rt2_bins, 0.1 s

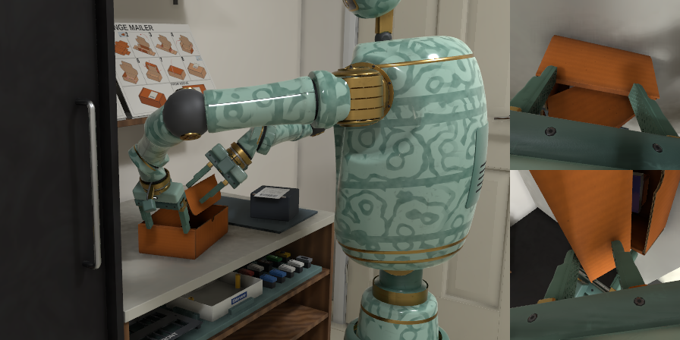R 504 43 153, 62 47 -64, -69 -8 -72, 39. L 541 129 84, 4 -44 -90, 100 9 1, 87. Base. Camera -242 1448 544, 38 -90 -21, -92 -39 1

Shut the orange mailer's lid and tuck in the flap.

0 127 128 124 131 109 127 164 128 128 128 128 128 128 51 128 128 128
